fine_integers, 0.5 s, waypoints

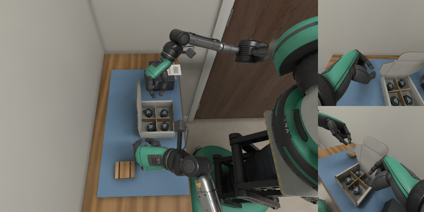R 462 -193 140, -7 46 -89, 87 47 17, 5, tips 16 32 124, 16 61 125, 6 43 73, -10 40 66, -21 39 59. L 493 9 164, 22 -64 -74, -95 -30 -2, 0, tips 16 -36 123, 16 -58 124, 7 -44 72, -10 -41 64, -21 -40 58. Base. Camera 437 240 799, 2 -50 -87, -100 -6 1
46224,-19265,14023,-13814,-24271,-5403,545,1569,3196,12370,1575,6147,12483,641,4337,7329,-983,4040,6557,-2117,3897,5910,49268,867,16366,20906,-15404,8270,24,1566,-3560,12296,1609,-5800,12400,654,-4369,7157,-997,-4065,6402,-2131,-3954,5768,0,0,0

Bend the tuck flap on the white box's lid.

51152,-21807,21535,-15015,-20559,-8740,256,1516,3087,12417,1531,6280,12544,646,4328,7494,-1080,4029,6618,-2037,3881,5957,51147,-214,16379,20976,-13978,9329,744,1507,-3100,12371,1465,-6209,12483,654,-4369,7356,-999,-3986,6630,-2102,-3892,5992,3,-8,-1
